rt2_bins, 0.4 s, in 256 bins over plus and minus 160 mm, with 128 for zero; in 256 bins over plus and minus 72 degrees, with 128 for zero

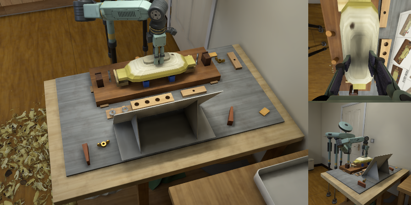R 617 -3 189, 0 0 -100, 100 0 0, 45. Base. Camera 1603 -308 1120, -61 18 -78, 28 96 1

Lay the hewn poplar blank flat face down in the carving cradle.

0 119 128 127 129 128 128 186 128 128 128
